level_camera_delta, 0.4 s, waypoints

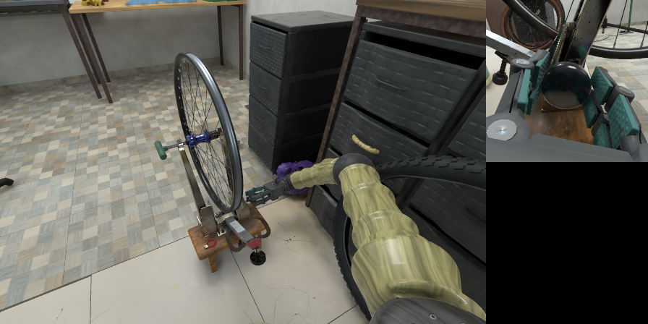R 44 815 714, -88 -1 -47, -44 39 81, 52. Base. Head -25 40. Camera 1033, 0 64 77, 100 0 0

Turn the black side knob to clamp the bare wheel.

R499501501499501499490 B500500500 E499500
